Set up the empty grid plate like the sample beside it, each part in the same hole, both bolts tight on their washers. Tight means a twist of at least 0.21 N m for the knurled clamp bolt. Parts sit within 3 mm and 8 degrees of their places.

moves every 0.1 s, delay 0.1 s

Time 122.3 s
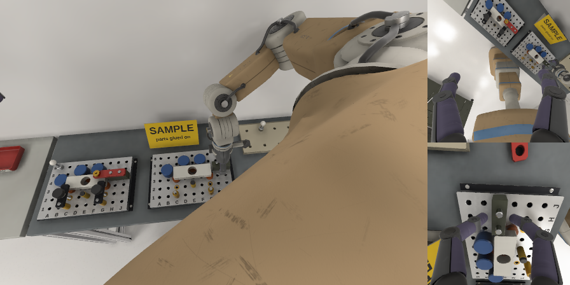C560 R503662321500600500511500401036t500473646i500526646e539565350 L411546280500600499565500576126t500575646i500426647e428475220 E451560

R500495498
R500491498
R500486499
R500481499
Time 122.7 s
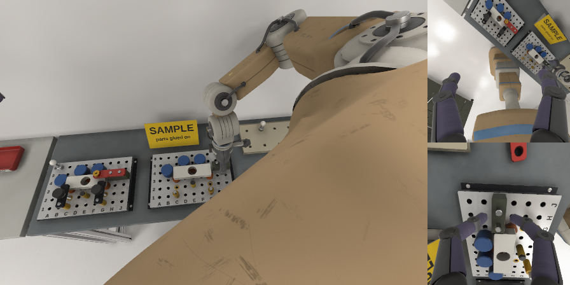C560 R503660321500600500511500401037t500473646i500526646e539564351 L411546280500600499565500576126t500575646i500426647e428475220 E451560

R500476499
R500475498
R501483498
hold
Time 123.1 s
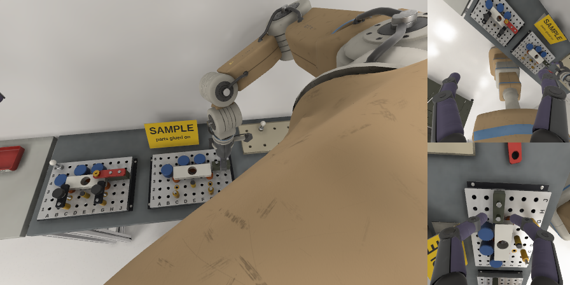C560 R502652321500600500511500401037t500473646i500526646e539560353 L411546280500600499565500576126t500575646i500426647e428475220 E451560

hold
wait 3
Rt500492503i500508503
Rt500479504i500524504
Rt500465503i500538502
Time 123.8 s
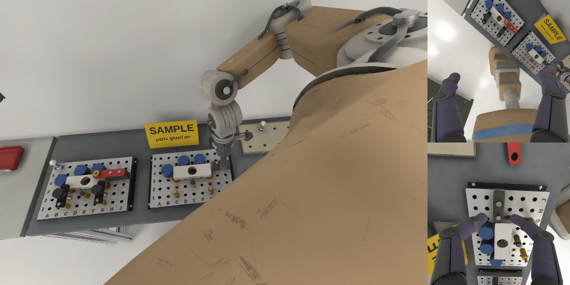C560 R503651321500600500511500401040t500471646i500528647e538559353 L411546280500600499565500576126t500575646i500426647e428475220 E451560

Rt500462498i500539498
Rt500475497i500527496
Rt500485496
hold
